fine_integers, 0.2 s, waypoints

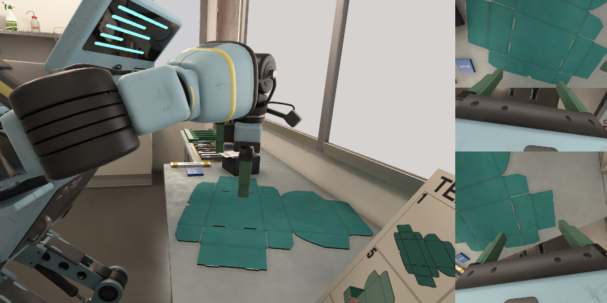R 551 -186 161, 0 6 -100, -8 -99 -6, 108. L 499 20 186, 0 0 -100, 0 -100 0, 110. Base. Camera 497 -709 351, 3 97 -25, 100 -2 5
55052,-18590,16067,-30749,1205,2,10782,49911,2024,18597,-31412,49,-9,11000,0,0,0

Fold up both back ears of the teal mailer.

55302,-18282,15317,-30801,1201,-72,8258,51720,4830,17429,-31566,254,25,8000,-23,-1,1
